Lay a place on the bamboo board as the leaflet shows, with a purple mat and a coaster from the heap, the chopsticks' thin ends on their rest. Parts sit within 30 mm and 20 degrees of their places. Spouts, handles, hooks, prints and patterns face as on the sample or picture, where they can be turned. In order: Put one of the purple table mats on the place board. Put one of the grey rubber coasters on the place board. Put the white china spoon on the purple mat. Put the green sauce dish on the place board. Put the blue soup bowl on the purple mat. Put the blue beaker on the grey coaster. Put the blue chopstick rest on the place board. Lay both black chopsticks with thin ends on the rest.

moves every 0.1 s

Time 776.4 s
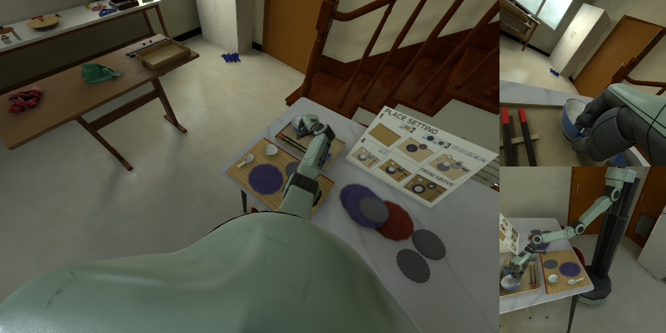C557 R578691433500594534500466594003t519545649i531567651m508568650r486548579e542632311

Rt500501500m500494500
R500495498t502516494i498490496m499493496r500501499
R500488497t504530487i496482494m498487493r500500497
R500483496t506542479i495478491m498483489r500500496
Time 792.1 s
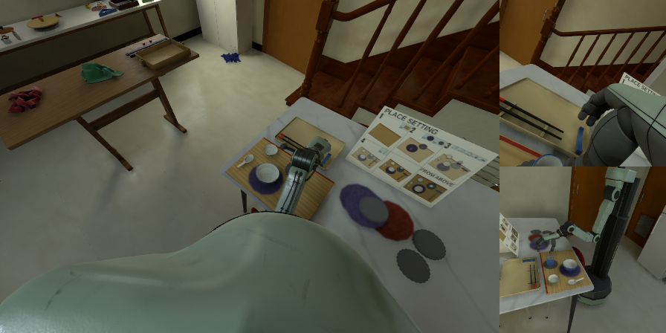C557 R574670375514595529570470565068t519512649i531600650m508599650r486548579e515663266

Rt500483500i493519500m498461470
Rt500479499i492519499m500459452
Rt500482498i492515497m503474452
Ri495507498
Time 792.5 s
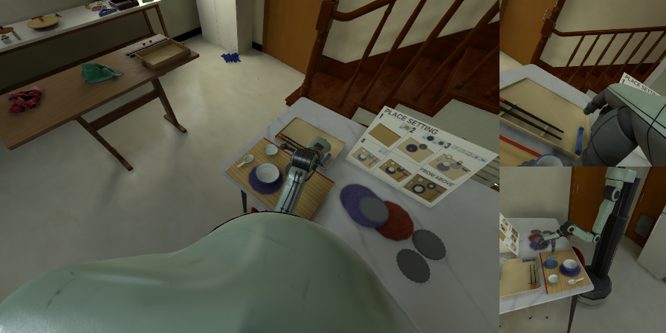C557 R574670375514595529570470565079t519490648i522622649m508554603r486548579e515663266

Rm500499488
Rm500500496
Rt500505501i500499500
R503498501501506501500t500509501i500496501m500500499
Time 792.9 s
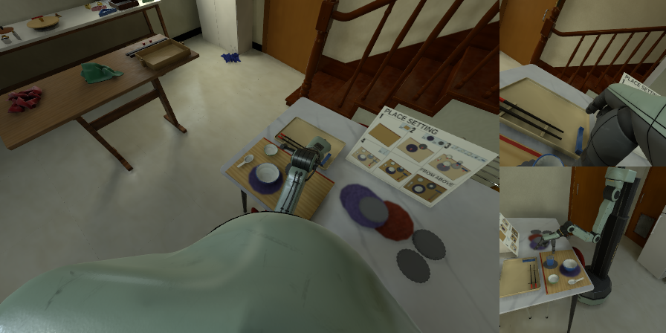C557 R574670375514595529570470565081t519488648i519625649m508553590r486548579e515663266

R507497503503513503500t500511501i500493501
R510500504503516504500t500511500i500493500
R512504505503516504500t500511500i500494499
R512506505503517504500t500511500i500495499
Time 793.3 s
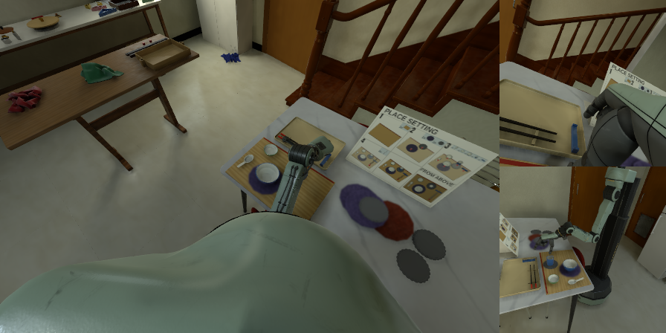C557 R578670377516594530584471546061t520502649i520612651m508553589r486548579e516662270

R512508504503517504500t500511500i500494499
R511509504502517504500t500511500i500492500
R511508505502517503500t500511500i500490500
R511508505503517503500t500510500i500489500
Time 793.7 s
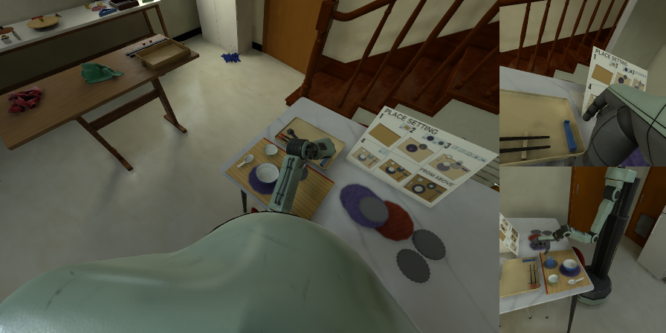C557 R583674379518594529595476521043t519515649i520603650m508553589r486548579e517660277

R511508504503517504500t500509500i500489500
R511508504503517504500t500508500i500489500
R511509504503517504500t500508500i500489500
R511509505502517504500t500509500i500489500
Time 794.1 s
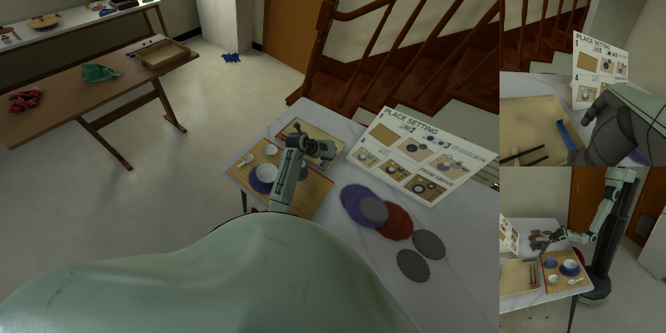C557 R588677381520594529598481494026t519526649i520590650m508553589r486548579e520657284

R511509505502517504500t500499500i500498500
R511508504503517504500t501512497i502486497m500500498r500500498
R511508504503517504500t500500499i500497500m500500501r500500501
R511509504503517504500t500503500i500496500m500500501r500500501
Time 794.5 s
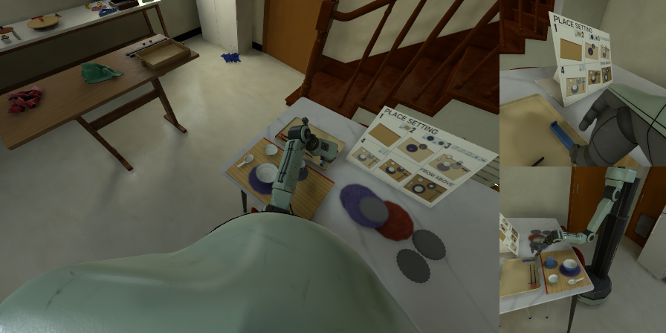C557 R593681383521594528594488468012t520534647i521578649m508553588r486548578e523652294

R511510505503517504500t500506499i500494499m499500500r501500500
R511509505503516504500t500497501i500501500m499500500r501500500
R510509505503516504500t500499501i500501501
R510510504502515504500t501507498i501492498m500500499r500500499
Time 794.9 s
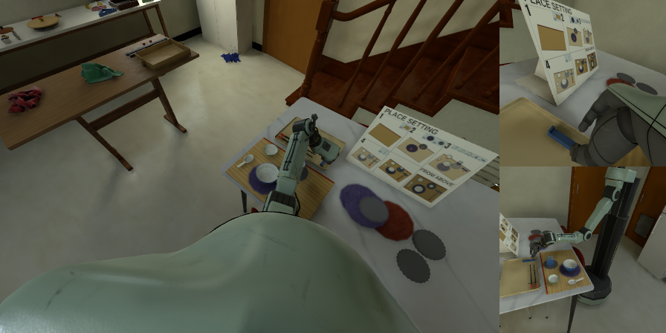C557 R598686385523594527583496444013t520533648i521579650m507552589r487548579e527645303

R510511505502513504500t500499500i500502500m501500500r499500500
R506508503501508502500t500499500i500502500
R502503501500503501500i499506502m500500501
Ri499502501r500500501
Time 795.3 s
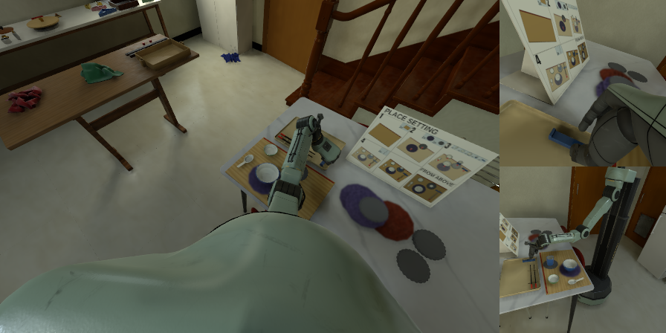C557 R601690386523594526575500433013t520534648i521579650m508552589r486548579e531639309

hold
hold
R501506501
R502513503
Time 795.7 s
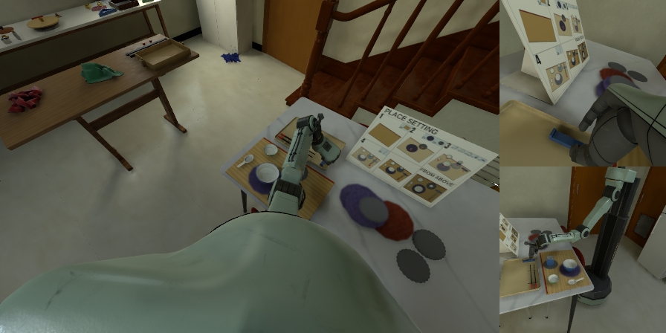C557 R601690386523594526575500433014t520533648i520580650m508552589r486548580e531639309

R503515504
R503513504
R503511503
R502508502
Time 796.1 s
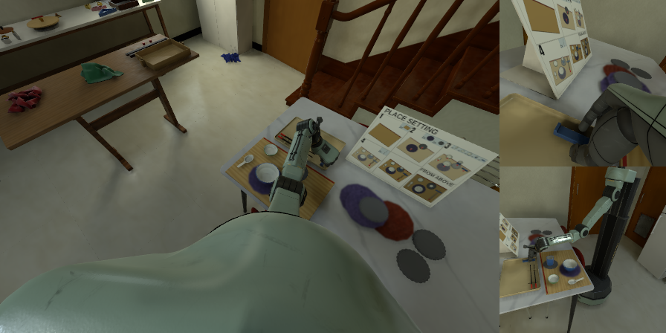C557 R603697388523594525575500433014t520533648i520580650m508552589r486548580e532637311

R501505501
R500502500500501500500
hold
hold
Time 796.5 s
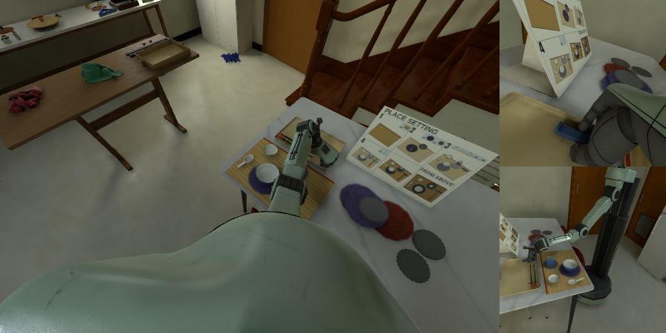C557 R603698388523594525574500433014t520533648i520580650m508552589r486548580e532636312

Ri500498500
Rt500503501i501495500
Rt500504501i501494500
Rt500504500i501494500
Rt500505500i500494500
